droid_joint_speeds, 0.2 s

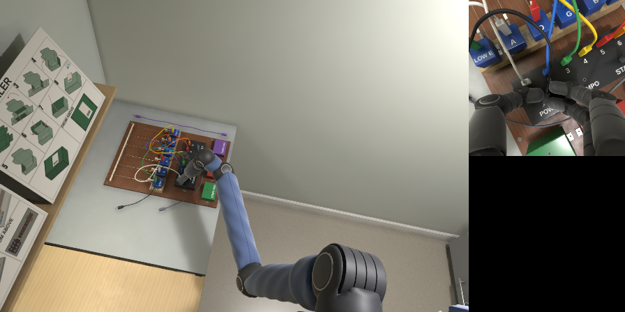R joints 13 8 63 91 -40 -86 98, 561 -811 49, 29 -18 -94, -53 -85 -1, 6, tips 0 -16 159, 15 13 160, -15 12 160. Torso joints 935. Base. Camera 391 41 1557, -1 -56 -83, -98 -16 12

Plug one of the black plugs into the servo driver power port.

[0.01, -0.01, 0.01, 0.02, -0.01, -0.02, -0.01, 1.00, 0.000, 0.008, -0.007, 0.000, 0.000, 0.000, 0.000, -0.004, -0.006, 0.000, 0.000, 0.000, 0.00]
